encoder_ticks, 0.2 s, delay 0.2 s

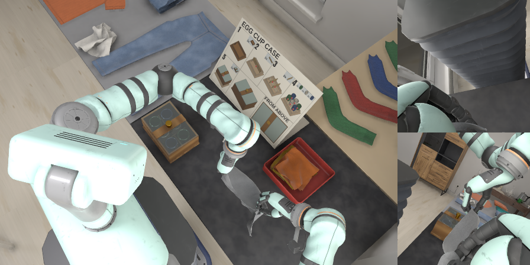R joints 28 40 -17 106 135 -110 -1, 358 -147 269, -31 24 -92, 6 97 23, 0, tips 16 36 103, 17 49 105, 3 47 104. L joints 68 27 -59 104 129 -125 -13, 356 28 268, 30 30 -91, 75 52 42, 0, tips 13 -37 103, 18 -45 104, 3 -46 105. Torso joints 341. Base. Camera 87 -229 1228, 24 36 -90, 82 -57 0
2372,2508,1859,3257,3588,798,2035,0,16,36,103,17,49,105,3,47,104,2820,2354,1382,3230,3512,631,1895,0,13,-37,103,18,-45,104,3,-46,105,341,0,0,2048

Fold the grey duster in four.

2326,2483,1866,3255,3560,785,2004,0,15,49,98,17,38,101,3,43,102,2772,2342,1371,3246,3457,642,1892,0,15,-50,97,17,-37,101,4,-42,102,341,0,0,2048
